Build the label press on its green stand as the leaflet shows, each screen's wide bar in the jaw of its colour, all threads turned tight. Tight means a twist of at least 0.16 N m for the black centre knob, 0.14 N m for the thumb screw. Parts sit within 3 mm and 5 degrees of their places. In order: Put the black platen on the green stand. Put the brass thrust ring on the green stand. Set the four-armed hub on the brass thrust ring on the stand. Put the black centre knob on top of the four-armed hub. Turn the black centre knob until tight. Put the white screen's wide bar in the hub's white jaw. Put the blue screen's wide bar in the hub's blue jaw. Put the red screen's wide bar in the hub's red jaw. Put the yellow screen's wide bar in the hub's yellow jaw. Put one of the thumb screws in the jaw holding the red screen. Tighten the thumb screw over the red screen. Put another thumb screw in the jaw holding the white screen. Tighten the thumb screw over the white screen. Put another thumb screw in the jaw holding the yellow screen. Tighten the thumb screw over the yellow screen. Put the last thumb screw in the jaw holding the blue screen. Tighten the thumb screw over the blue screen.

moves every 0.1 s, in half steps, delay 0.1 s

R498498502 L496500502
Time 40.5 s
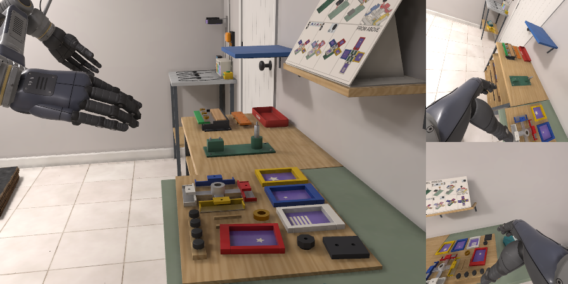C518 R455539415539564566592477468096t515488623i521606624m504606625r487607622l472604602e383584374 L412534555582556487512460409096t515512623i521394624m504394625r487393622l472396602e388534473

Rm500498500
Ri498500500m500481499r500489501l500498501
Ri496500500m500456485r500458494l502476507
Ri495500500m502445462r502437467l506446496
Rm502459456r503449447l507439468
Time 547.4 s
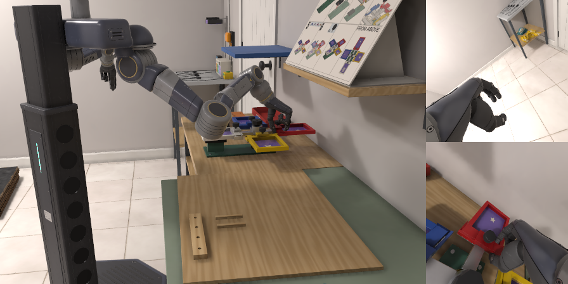C518 R559609623500600500599500514011t516528624i516565625m506545563r490543556l478542551e498578551 L372590767500600499523500403034t515478624i524429625m506429625r490459566l479461560e315564702

hold
hold
hold
hold
hold
hold
hold
hold
hold
hold
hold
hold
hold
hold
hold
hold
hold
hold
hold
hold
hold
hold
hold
Rt503518494
hold
hold
hold
hold
hold
hold
hold
Ri502484495
hold
hold
hold
hold
hold
hold
Rt502518494
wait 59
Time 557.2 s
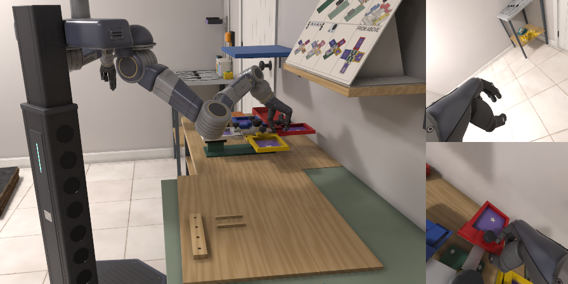C518 R559608623500600500599500514012t516528624i516565625m506545563r490543556l478542551e498578551 L372590767500600499523500403034t515478624i524429625m506429625r490459566l479461560e315564702

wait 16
Rt501514496i501488497
Rt500505499i500496499
Rt500499500i500501500
Rt500498500i500502500
Rt500497500i500503500
Rt500496500i500504500
hold
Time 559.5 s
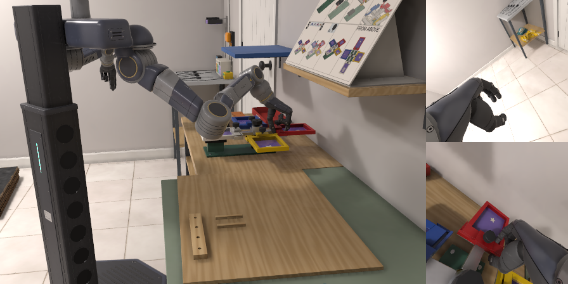C518 R559608623500600500599500514017t515525624i516568625m506545563r490543556l478542551e498578551 L372590767500600499523500403034t515478624i524429625m506429625r490459566l479461560e315564702

hold
hold
R500498498
R500496498
R498490498t500499500m500500501r500499501l500500501
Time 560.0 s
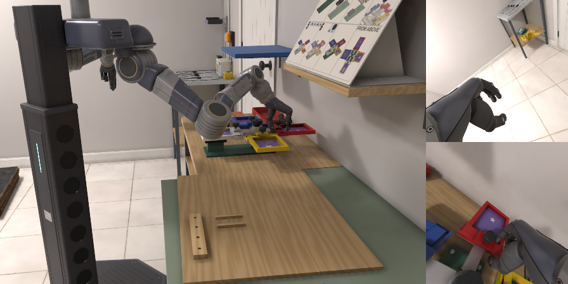C518 R559608623500600500599500514020t515523624i516570625m506545563r490543556l478542551e498578551 L372590767500600499523500403034t515478624i524429625m506429625r490459566l479461560e315564702

R498482500i500501500m500499505r500498504l500498504
R498468500t500498500i500502500m500499506r500499503l500499503
R500456498m500500506r500499506l501498505
R500450498t500499501m500500506l500500503
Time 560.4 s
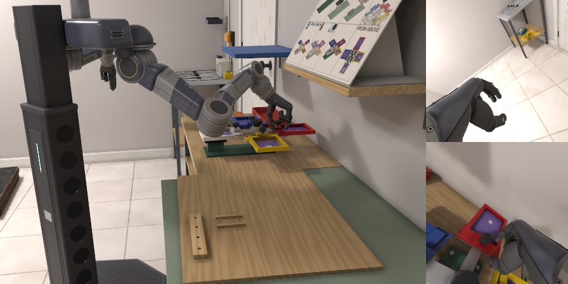C518 R559602623500600500599500514022t515521624i516572625m506544568r490541560l478540554e499575551 L372590767500600499523500403034t515478624i524429625m506429625r490459566l479461560e315564702

R498452498m500500505l500500503
R498462498i500501500r500500502l500500502
R500474498m500500502r500500502e510480501
R500486498r500500502
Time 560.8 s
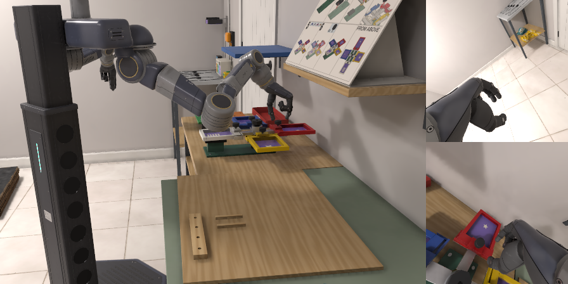C518 R559594623500600500599500514023t515521625i516573625m506544573r490541564l478540558e502571552 L372590767500600499523500403034t515478624i524429625m506429625r490459566l479461560e315564702

Rl501500501
Rr500499501
hold
Rl500499501
R498498502500496500500
R497496504500490500500t500495500i500504501
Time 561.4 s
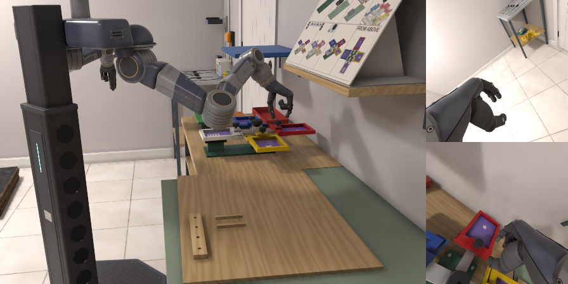C518 R559593623500600500599500515023t515521625i516573625m506544574r490540566l479539559e502571551 L372590767500600499523500403034t515478624i524429625m506429625r490459566l479461560e315564702

R493492509500482500500t500494500i500506501
R490490513500474500500
R486488518500468500500
R486486520500464500500i499501500
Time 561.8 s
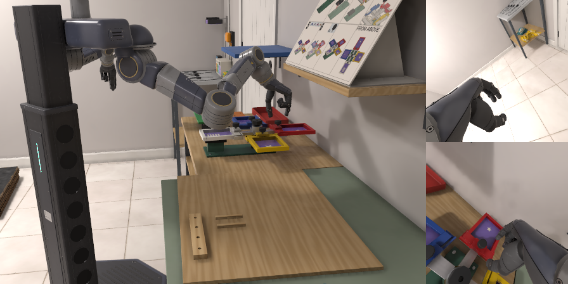C518 R557592626500600500594500533031t515515625i516579626m506544574r490540566l478539560e502570551 L372590767500600499523500403034t515478624i524429625m506429625r490459566l479461560e315564702

R486484520500462500500
R487486522502462500500
R487488522502462500500e504492500
R484488520500464500500e506488501
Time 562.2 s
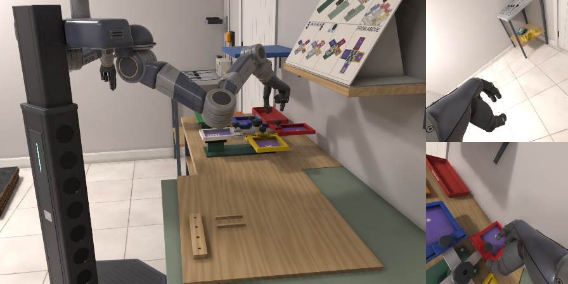C518 R555589631500600500581500558032t515515625i515579626m506544574r490540566l478539560e502569550 L372590767500600499523500403034t515478624i524429625m506429625r490459566l479461560e315564702

R484490520500464500500e507490505
R485492522500462500500
R487496522500464500500
R487500522500464500500
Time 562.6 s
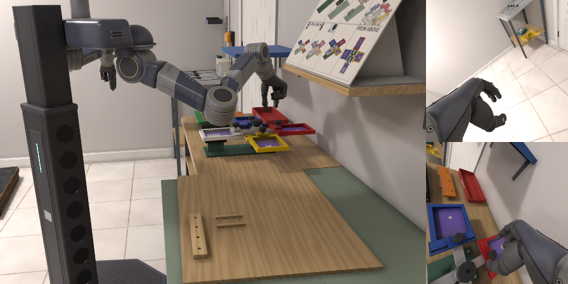C518 R552587636500600500562500578032t515515625i515579626m506544574r490540566l478539560e504568552 L372590767500600499523500403034t515478624i524429625m506429625r490459566l479461560e315564702

R485504522500464500500
R485508522502462502500
R486512520502462502500
R486516520500462500500
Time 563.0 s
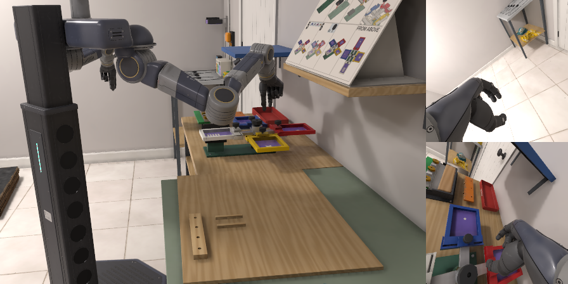C518 R549589641499600500538500593032t515515625i515579626m506544574r490540566l478539560e505568555 L372590767500600500523500403034t515478624i524429625m506429625r490459566l479461560e315564702

R488516518500464498500
R486516518500464500500e508496519
R486516518500462500500
R488514520500462500500
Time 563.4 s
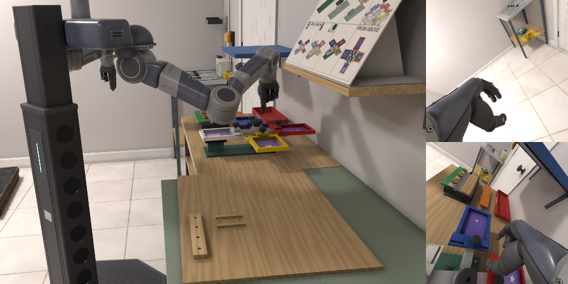C518 R546593646500600500510500599032t515515625i515579626m506544574r490540566l478539560e506568559 L372590767500600499523500403034t515478624i524429625m506429625r490459566l479461560e315564702

R488512518500466500500
R490512515500470500500
R493508509500478500500
R495504505500488500500
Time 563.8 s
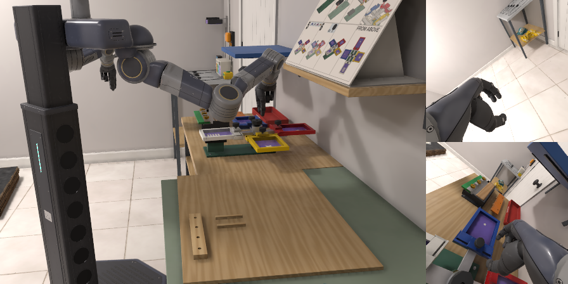C518 R544596649500600499488501599032t515515625i515579626m506544574r490540566l478539560e507568565 L372590767500600499523500403034t515478624i524429625m506429625r490459566l479461560e315564702

hold
R498500498500498500500
hold
hold
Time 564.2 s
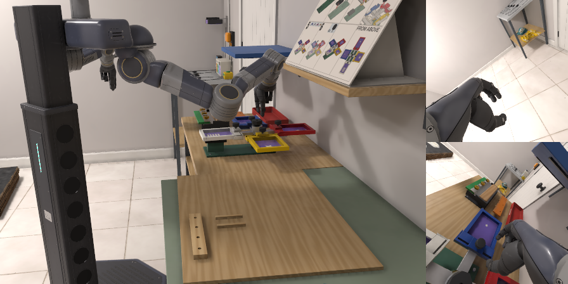C518 R544596649500600499485500599032t515515625i515579626m506544574r490540566l478539560e508568565 L372590767500600500523500403034t515478624i524429625m506429625r490459566l479461560e315564702

R500506498
R500512498
R500522498502500500500
R500530496
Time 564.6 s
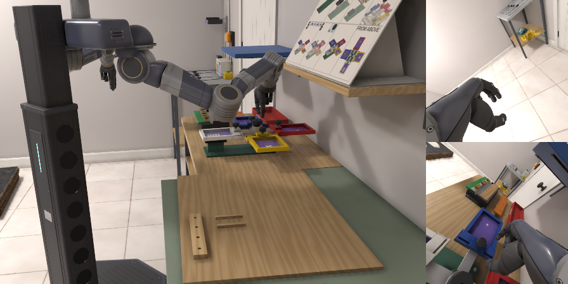C518 R544599650500600500485500599032t515515625i515579626m506544574r490540566l478539560e507570565 L372590767500600499523500403034t515478624i524429625m506429625r490459566l479461560e315564702

R500536496
R500536498e494512497
R500530498
R498522498
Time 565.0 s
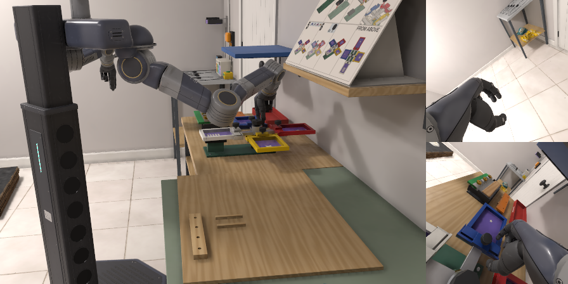C518 R544606649500600500485500599032t515515625i515579626m506544574r490540566l478539560e505573565 L372590767500600499523500403034t515478624i524429625m506429625r490459566l479461560e315564702

R498514498
R500506498
R500502498
hold
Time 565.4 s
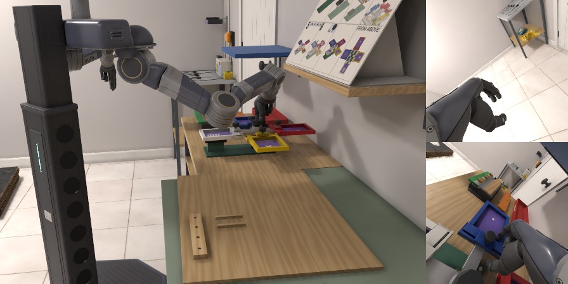C518 R544608649500600500485500599032t515515625i515579626m506544574r490540566l478539560e505574565 L372590767500600500523500403034t515478624i524429625m506429625r490459566l479461560e315564702

Rt500505500i501495500
Rt500506500i500494500
Ri500494500
Rt500505500i500493500
Rt500504500i500493500
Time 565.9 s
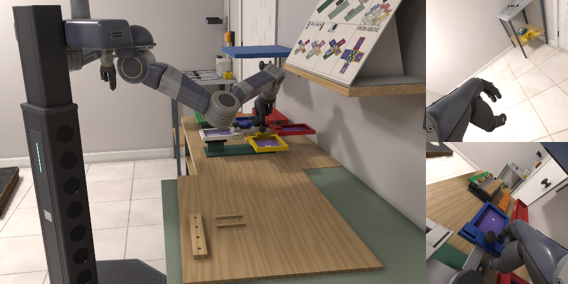C518 R544608649500600500485500599023t515521625i515574626m506544574r490540566l478539560e505574565 L372590767500600499523500403034t515478624i524429625m506429625r490459566l479461560e315564702

Rt500505500i500492500
Rt500505499i500492499
Rt499505499i500497499
Rt500500499i501496499
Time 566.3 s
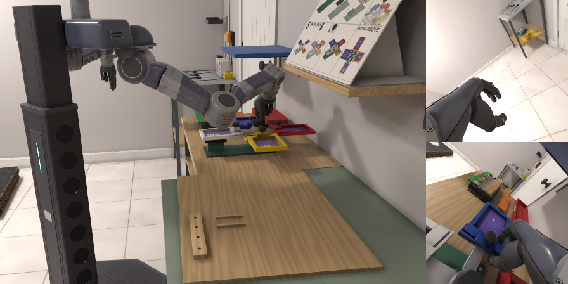C518 R544608649500600500485500599016t515525624i515568626m506544574r490540566l478539560e505574565 L372590767500600499523500403034t515478624i524429625m506429625r490459566l479461560e315564702

Rt500504499i501492498m500500499l500500499
Rt501510498i502487497m500500497r500500498l501501498
Rt501516496i502482495r500500497l501501497
Ri502485496m500500497r500500497
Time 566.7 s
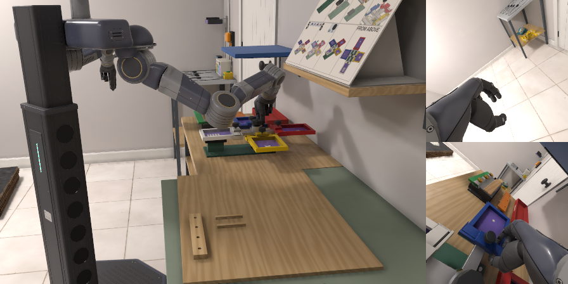C518 R544608649500600500485500599012t515527624i515564625m507544572r490540564l479540558e505574565 L372590767500600499523500403034t515478624i524429625m506429625r490459566l479461560e315564702

Ri502486496m500500497r500500497l501500498
Rm500500497r500500497l500500498
Rm500500497r500500497l500500498
Rt502515496m500500497r500500497l500500498
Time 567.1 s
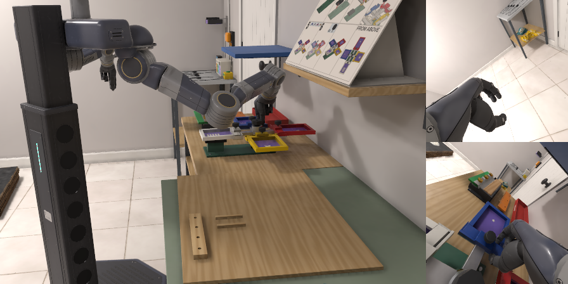C518 R544608649500600500485500599012t515527624i515564625m507544568r490540561l479540555e505574565 L372590767500600499523500403034t515478624i524429625m506429625r490459566l479461560e315564702

Rm500500497r500501497l500501498
Rm500500497l500501498
Rm500500497r500501498l500501498
Rm500501498r499501498l500501498
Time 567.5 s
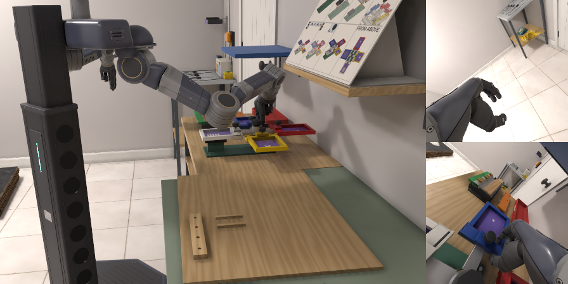C518 R544608649500600500485500599012t515527624i515564625m507544564r490541558l479541552e505574565 L372590767500600499523500403034t515478624i524429625m506429625r490459566l479461560e315564702

Rm500501498
Rr500501499l500501499
Rr500502499
hold
hold
hold
hold
hold
hold
hold
hold
hold
hold
Ri502487496
Rt503515496
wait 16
Rt502511497i501490497
Rt501504499i501497499
Rt500499500i500501500
Rt500498500i500502500
Rt500497500i500503500
Rt500496500i500504500
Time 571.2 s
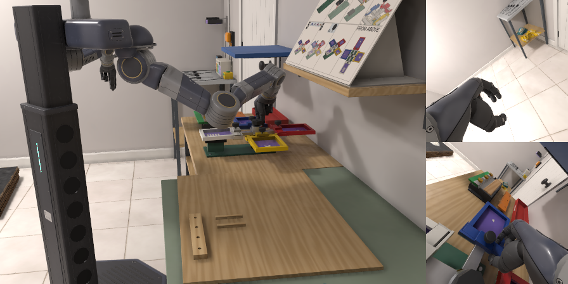C518 R544608649500600500485500599015t515525624i515566625m507545562r490543556l478542551e505574565 L372590767500600499523500403034t515478624i524429625m506429625r490459566l479461560e315564702

Rt500493500i500510500m500499505r500498504l500498503
Rt500495500i500511500m500498507l500499503
Ri500510500m500499508r500498507l501498506
Ri500506500m499500506l501499504
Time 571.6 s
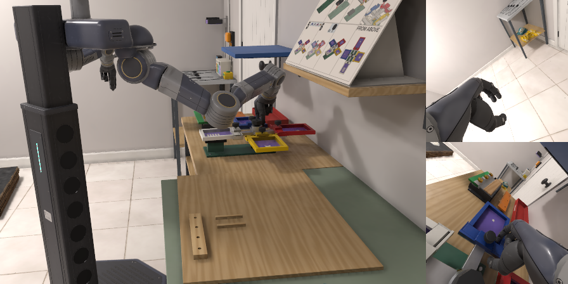C518 R544608649500600500485500599025t515519624i515576625m507543568r490541559l478541554e505574565 L372590767500600499523500403034t515478624i524429625m506429625r490459566l479461560e315564702

Rm499500505r500500504l500500503
R498492500i500501501r500500502l500500502
R498486500i500499501r500500502l500499502
R500474498i500497500r500500502l501499502
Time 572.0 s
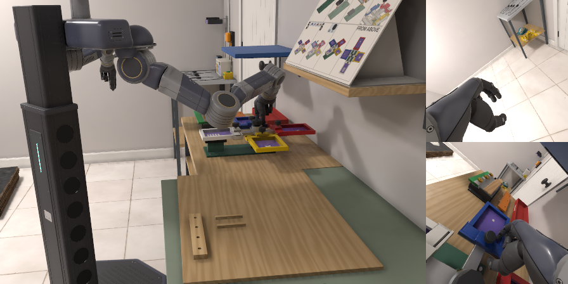C518 R544608649500600500485500599028t515519624i515580625m506543574r490540564l478540558e505573565 L372590767500600499523500403034t515478624i524429625m506429625r490459566l479461560e315564702

R500464498i500496500
R498458498i500497500r500500501
R498456498
R500460498
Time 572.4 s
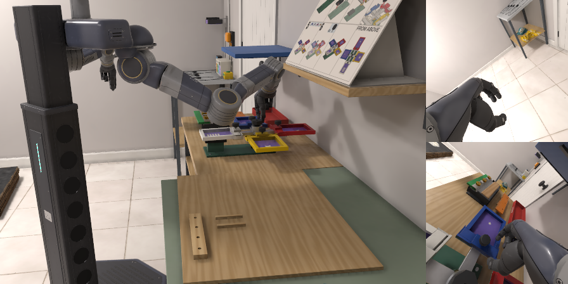C518 R544600649500600500485500599026t515519624i515576626m506543574r490540566l479539559e507570565 L372590767500600499523500403034t515478624i524429625m506429625r490459566l479461560e315564702

R500468498
R500482498
hold
hold
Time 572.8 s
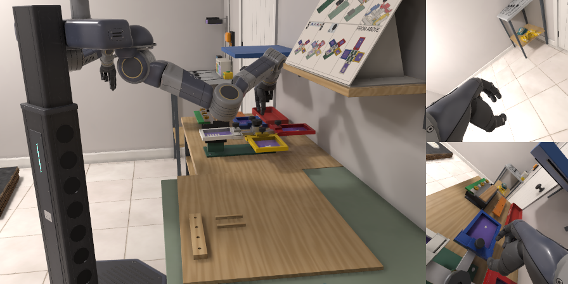C518 R544595649500600500485500599026t515519624i515576626m506543574r490540566l479539559e508568565 L372590767500600499523500403034t515478624i524429625m506429625r490459566l479461560e315564702

Re502492496
Re506476487
R498498498e508464479
Re509454479
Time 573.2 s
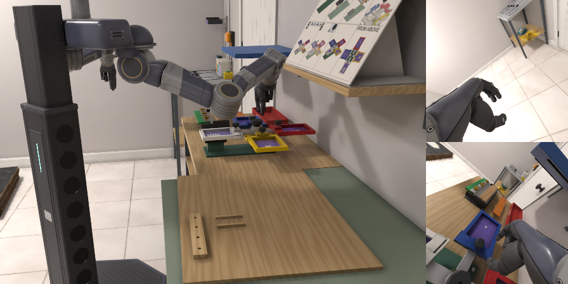C518 R544595649500600500485500599026t515519624i515576626m506543574r490540566l479539559e509563563 L372590767500600499523500403034t515478624i524429625m506429625r490459566l479461560e315564702

Re510450481
Re508450483
Re507458491
hold
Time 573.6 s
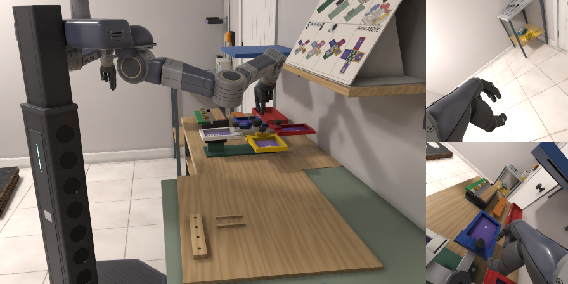C518 R544595649500600500485500599026t515519624i515576626m506543574r490540566l479539559e510553559 L372590767500600499523500403034t515478624i524429625m506429625r490459566l479461560e315564702

hold
hold
R488494497503500496500
R473488497507498493500t500503501i500495500
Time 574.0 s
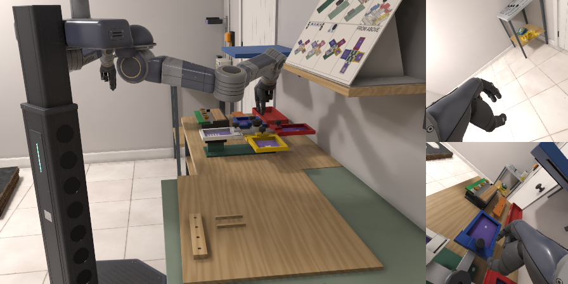C518 R544595649500600500485500599026t515519624i515576626m506543574r490540566l479539559e510553558 L372590767500600499523500403034t515478624i524429625m506429625r490459566l479461560e315564702

R451476498513494488500t500511501i500487500e487502461
R433466498516492482500t500511500i500487500
R415460496519490477500t500512500i501486500
R405456495523490477500t500505500i501493500
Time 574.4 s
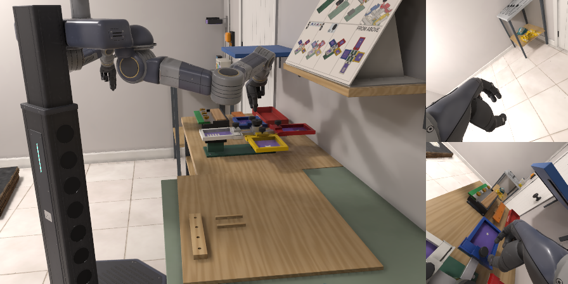C518 R533589649511599510480492598010t515528625i515564626m506543574r490540566l479539559e506554547 L372590767500600499523500403034t515478624i524429625m506429625r490459566l479461560e315564702

R403456498523490477500t499503500i500495500e469510445
R405464499523488475500t500504500
R418484506523488475500t500505498i500494498 L500500500
R433504512523490477500t500503500i500499500
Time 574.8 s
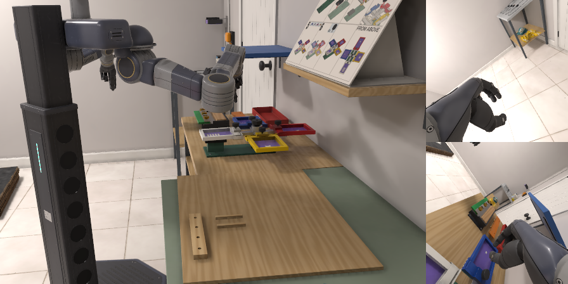C518 R513581650528592529470480593001t515534625i516558626m506543574r490540566l479539559e499558537 L372590767500600499523500403034t515478624i524429625m506429625r490459566l479461560e315564702

R456526519520490481500i500501500
R477538523516490484500e480548498
R492538519512494486500e482538500
R499528512509496491500
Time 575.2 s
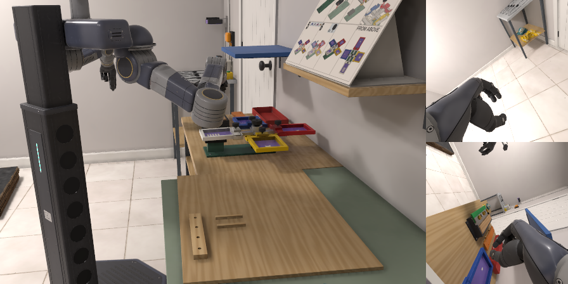C518 R505586655537582543460472587000t515536625i516557626m506543574r490540566l479539559e494568535 L372590768500600499523500403034t515478624i524429625m506429625r490459566l479461560e315564702

R500514504
R500504498
hold
hold
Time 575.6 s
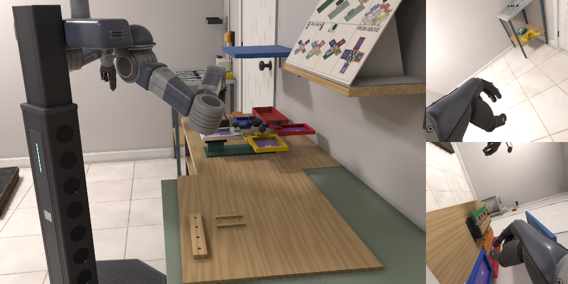C518 R506589656539580546459471586000t515536625i516557626m506543574r490540566l479539559e493570535 L372590768500600499523500403034t515478624i524429625m506429625r490459566l479461560e315564702

B499500500
B492502495
B482506489
R495496495 B477508485
B483505489
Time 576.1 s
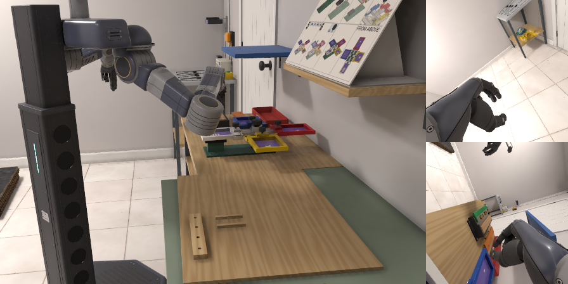C518 R503589652540580545461471587000t515536625i516557626m506543574r490540566l479539559e485570529 L372590766499600499521499402034t515478624i524429625m506429625r490459566l479461560e312564701

B491500492
R509506507500500500500 B492492484
R513508505 B485484466
B476477450
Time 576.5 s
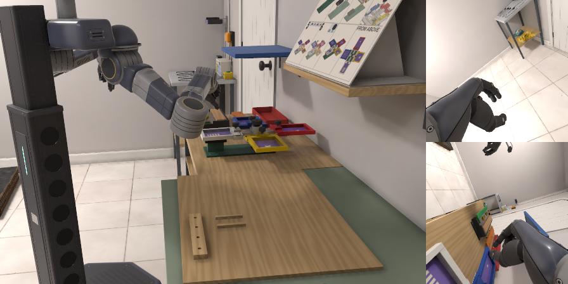C518 R502589643543580543464471589000t515536625i516557626m506543574r490540566l479539559e480570518 L376591762500600499516499401034t515478624i524429625m506429625r490459566l479461560e317564699

B470473440
B467472437
B468473439
B473477447
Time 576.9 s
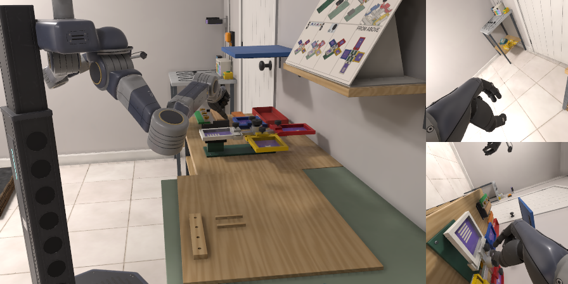C518 R507589600550579535481470594000t515536625i516557626m506543574r490540566l479539559e463570482 L405589740500600500498500400034t515478624i524429625m506429625r490459566l479461560e335564691

B481483459
B489490476
hold
hold
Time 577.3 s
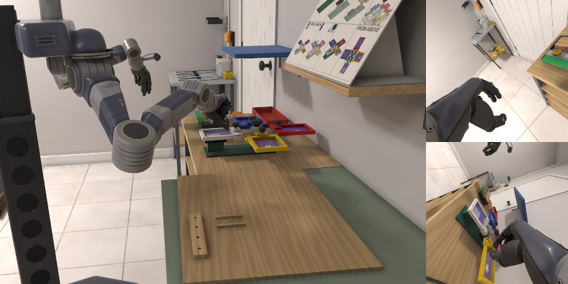C518 R507589577553579530491470595000t515536625i516557626m506543574r490540566l479539559e453570468 L420590727499600500488500401034t515478624i524429625m506429625r490459566l479461560e344564686

hold
hold
hold
hold
